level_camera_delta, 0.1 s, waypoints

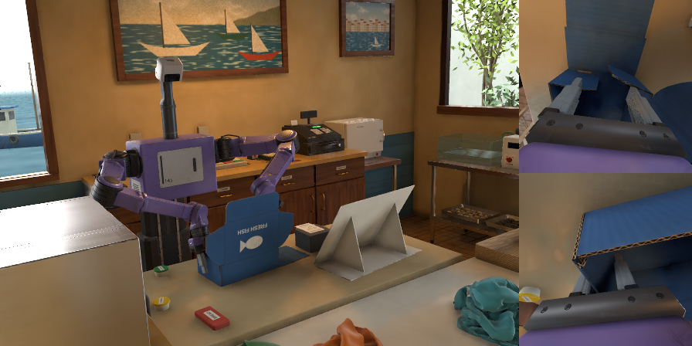R -215 688 1635, 22 94 -28, 82 -2 57, 32. L -8 636 1760, 0 100 0, 54 0 -84, 80. Base. Camera 726, -1 20 98, 100 5 0

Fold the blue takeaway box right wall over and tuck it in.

R488511490497501505481 L500505500500501499501 B500500500
